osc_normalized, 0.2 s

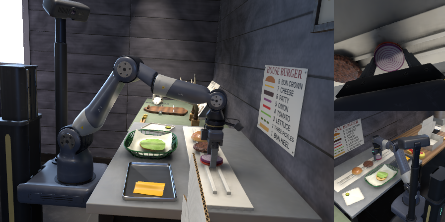R 597 -110 31, 0 -1 -100, 2 -100 1, 75. Base. Camera 444 -1068 391, -2 98 -19, 100 3 6

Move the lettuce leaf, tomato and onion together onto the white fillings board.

[-0.002, 0.001, -0.002, 0.000, 0.000, 0.000, -0.65, 0.000, 0.000, 0.000]
